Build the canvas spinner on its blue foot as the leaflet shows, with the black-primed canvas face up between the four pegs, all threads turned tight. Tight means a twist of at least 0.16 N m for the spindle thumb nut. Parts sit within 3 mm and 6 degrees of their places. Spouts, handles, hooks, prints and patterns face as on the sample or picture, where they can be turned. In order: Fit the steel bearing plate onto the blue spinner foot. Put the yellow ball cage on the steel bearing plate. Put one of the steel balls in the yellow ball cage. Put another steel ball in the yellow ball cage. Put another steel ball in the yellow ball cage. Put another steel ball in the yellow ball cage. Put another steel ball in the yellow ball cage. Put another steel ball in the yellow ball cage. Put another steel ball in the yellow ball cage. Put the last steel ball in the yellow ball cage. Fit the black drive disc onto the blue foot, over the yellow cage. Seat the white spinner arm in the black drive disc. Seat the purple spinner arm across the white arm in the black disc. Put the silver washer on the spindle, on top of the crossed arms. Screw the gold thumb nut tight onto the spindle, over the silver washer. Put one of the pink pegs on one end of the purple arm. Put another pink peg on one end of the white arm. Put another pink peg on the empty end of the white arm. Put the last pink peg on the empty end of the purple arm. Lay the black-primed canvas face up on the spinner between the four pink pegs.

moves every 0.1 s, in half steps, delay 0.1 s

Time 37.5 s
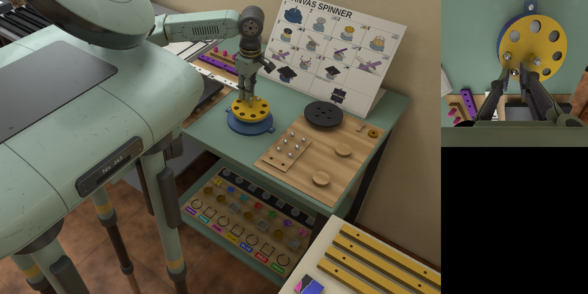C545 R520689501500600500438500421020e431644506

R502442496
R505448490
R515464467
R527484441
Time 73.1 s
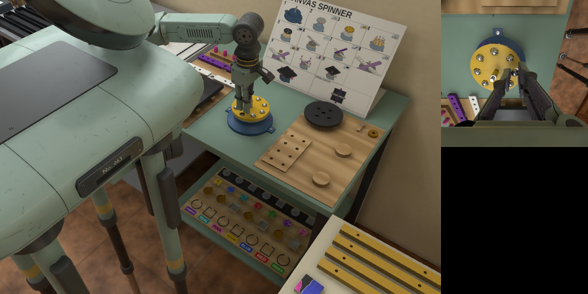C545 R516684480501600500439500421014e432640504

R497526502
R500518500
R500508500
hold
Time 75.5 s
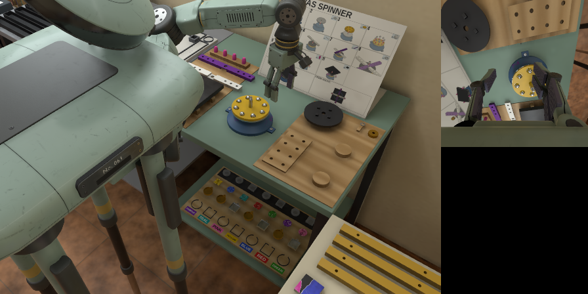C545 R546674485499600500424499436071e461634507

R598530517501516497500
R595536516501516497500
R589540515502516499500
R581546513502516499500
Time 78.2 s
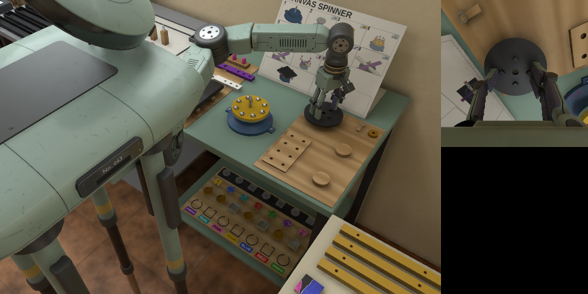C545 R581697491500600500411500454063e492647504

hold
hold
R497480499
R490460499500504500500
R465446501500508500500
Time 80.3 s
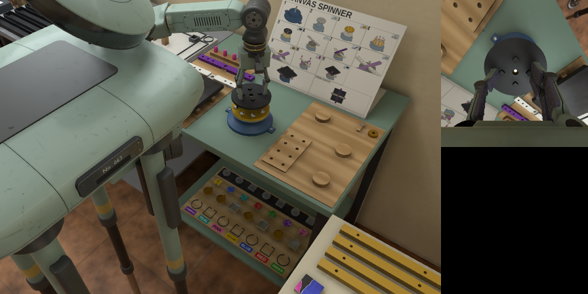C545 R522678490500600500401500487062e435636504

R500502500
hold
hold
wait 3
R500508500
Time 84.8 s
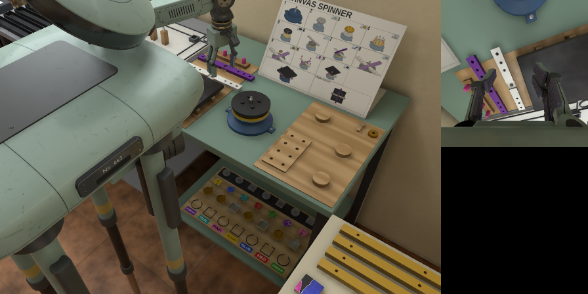C545 R499682530500600500417500445070e416637497

R452514566500478500500
R445528574500474500500
R447534573503474501500
R451542569503476501500
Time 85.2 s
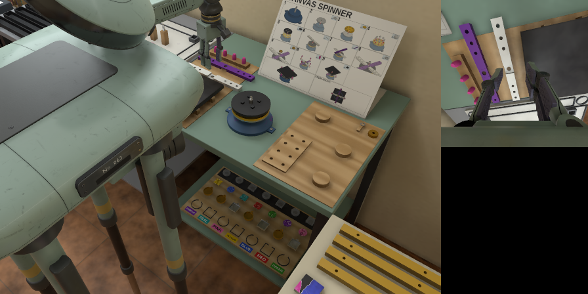C545 R489684543500600499426500433041e414639496

R460548556500478500500
R476546534500484500500
R491536515503492501500
R499518503
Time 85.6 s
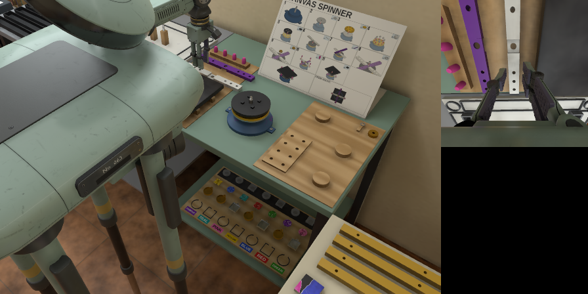C545 R481694555500600499438499422031e413644497

hold
hold
R500500500
hold
hold
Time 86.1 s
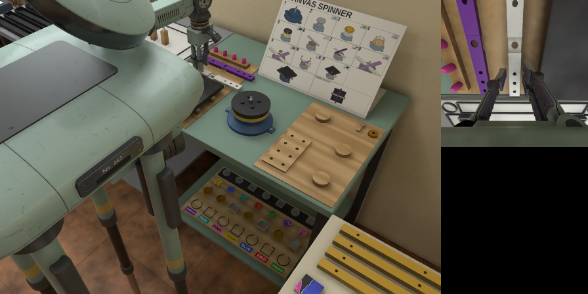C545 R481696556500600500439500421031e413645497

hold
R500516500
R500530500
R500530500
R500520500
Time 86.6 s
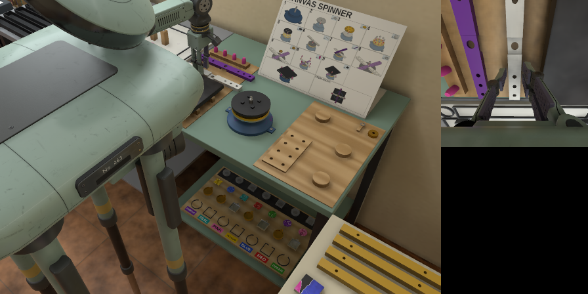C545 R481700556500600500439500421031e412647497

R500510500
hold
hold
R500500500500500500484
hold
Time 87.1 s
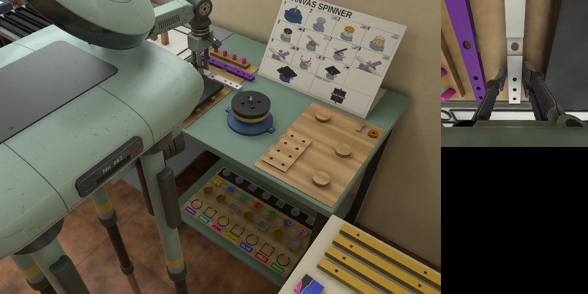C545 R481702556500600500439500421031e412648497

hold
hold
hold
hold
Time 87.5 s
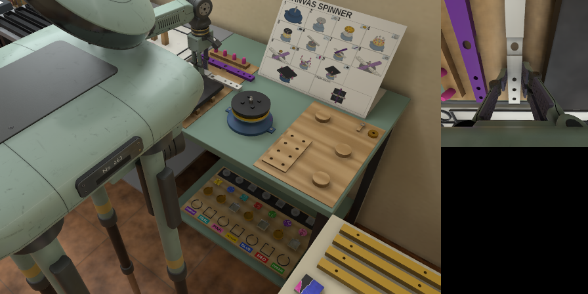C545 R481702556500600500439500421026e412648497

hold
hold
R501478497
R503454493
R513434475
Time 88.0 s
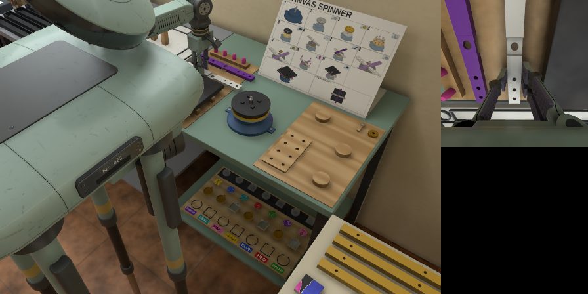C545 R481701556500600500439500421026e412647497

R523430457
R532436442
R540444428
R543456421
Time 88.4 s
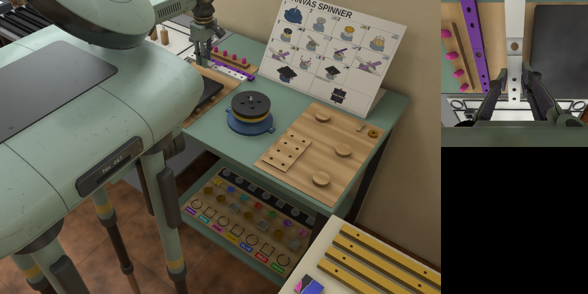C545 R485686547500600501439501421026e412639495

R545460417
R547466416
R547472416
R546476415
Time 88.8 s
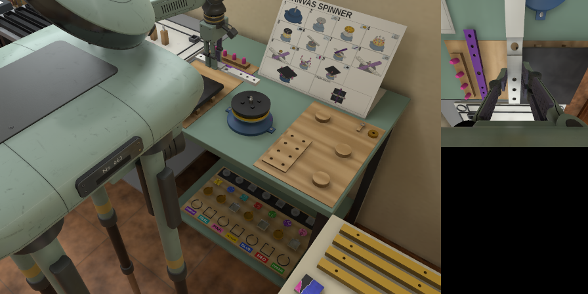C545 R495678530500600501439501421026e413633493

R547480414
R549486413
R549492413
R542502424e528504518
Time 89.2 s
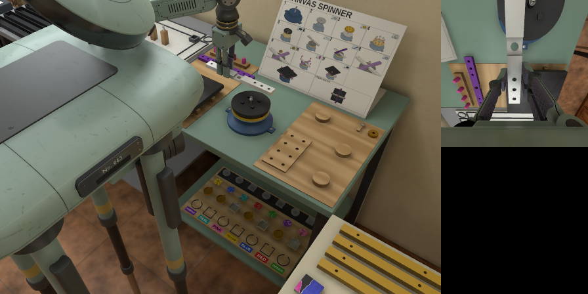C545 R505673511500600501439501421026e417627493

R534512438e527518523
R522522463e516520518
R509524485
R502516496
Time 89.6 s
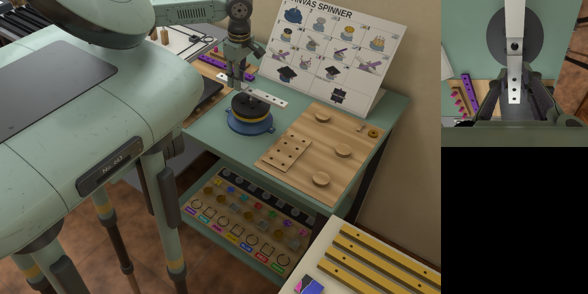C545 R512675497499600501439500421026e423629497

hold
hold
hold
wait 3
R501508502
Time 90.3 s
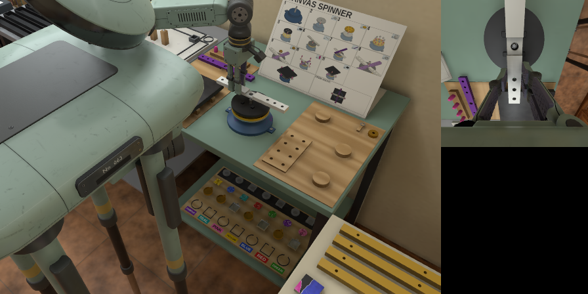C545 R512678497500600500439500421026e423630497

R501518502
R500522500
R500520500
R500516500
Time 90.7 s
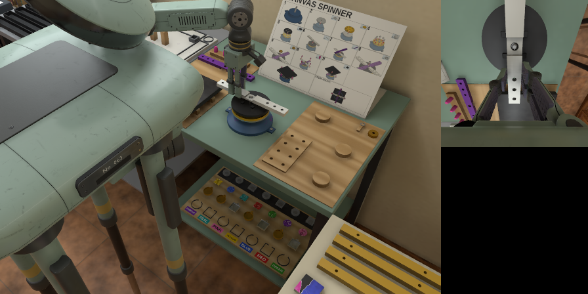C545 R512681497500600500439500421026e423631498

R500514500
R500512500
R500510500
hold
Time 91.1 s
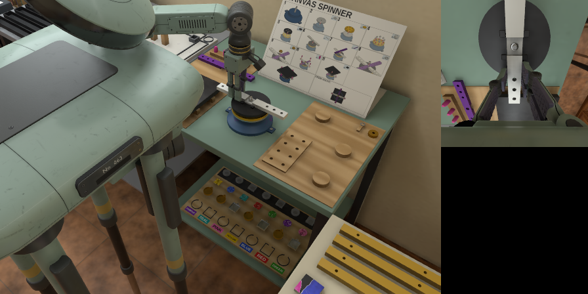C545 R512684497500600500439500421026e422633498

hold
hold
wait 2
R500500500500500500510
R500500500500500500506
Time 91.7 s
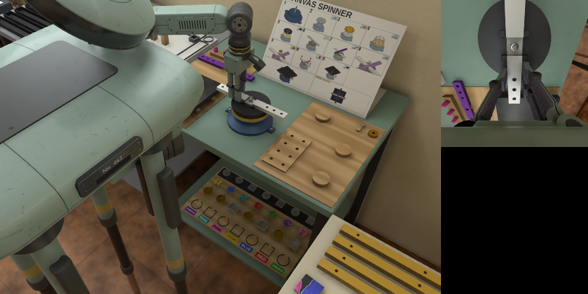C545 R512685497500600500439500421026e422633498

hold
hold
hold
hold
R499482503
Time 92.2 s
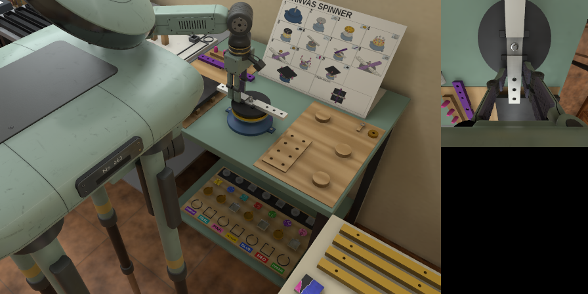C545 R512685497500600500439500421032e422633498

R498466508
R491468531
R484482557
R477492583
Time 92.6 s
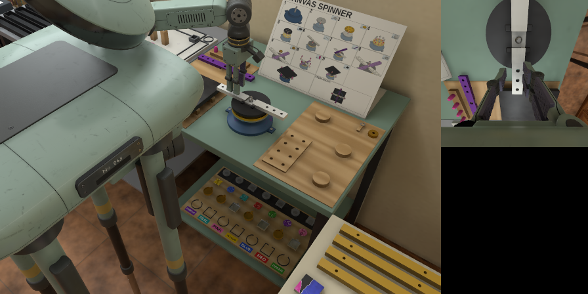C545 R511679502500600501439500421032e422632497

R473502597
R472508605
R470512603
R472516602
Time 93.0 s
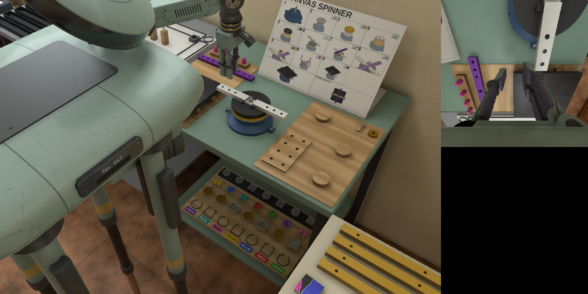C545 R505680523500600500439500421032e420635498

R472518602
R472520602
R474522601
R474526599
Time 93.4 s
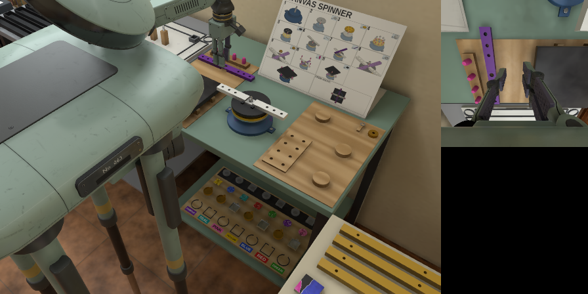C545 R499683545500600499439500421032e422640501

R474532599
R475536591
R480538577
R489538550
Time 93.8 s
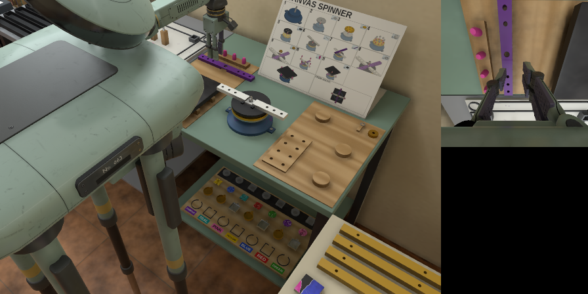C545 R494690566500600499439499421032e428644504

R497534521
R501520506
hold
hold
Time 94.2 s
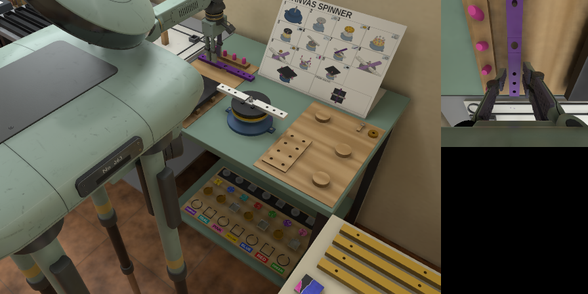C545 R493696570500600500439500421032e431648506

hold
R500500500
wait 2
R500516500
R500532500
R500532500
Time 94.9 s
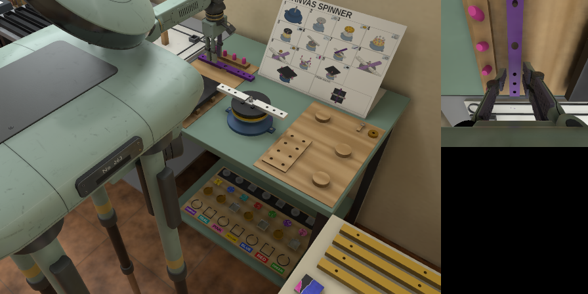C545 R493697570500600501439500421032e430648506

R500520500
R500508500
hold
R500500500500500500483
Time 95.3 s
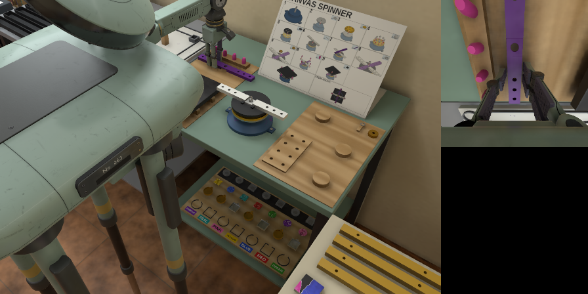C545 R493702570500600500439500421032e430651506

hold
hold
hold
hold
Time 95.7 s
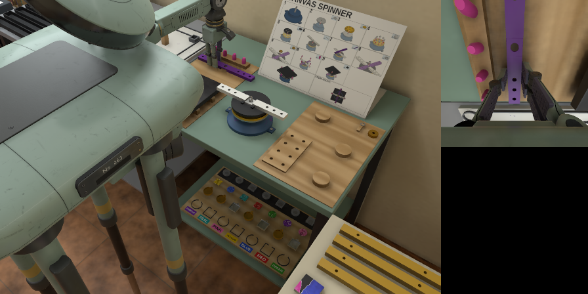C545 R493702570500600500439500421026e430651506

hold
hold
hold
R501480497500496500500
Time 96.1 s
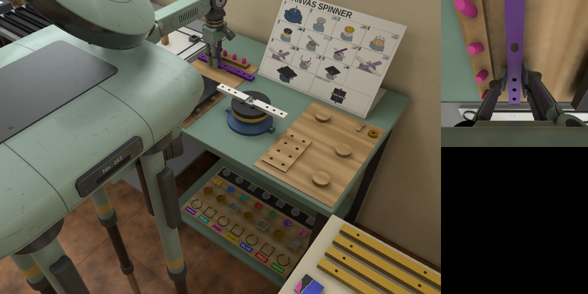C545 R493702570500600500439500421026e430651506

R503458489500488500500
R508450467500478500500
R512454448499470498500
R516460436497464499500
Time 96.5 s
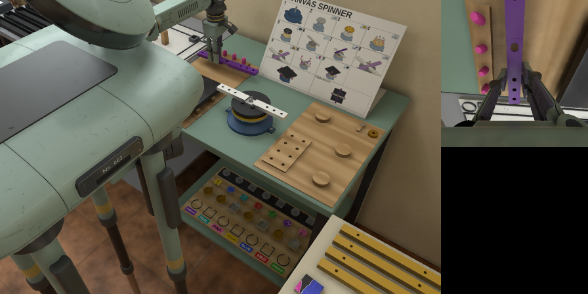C545 R494694565500600501448501414026e429647505

R518466430497462499500
R516472428498464501500
R519474425500464500500
R519476425499464498500
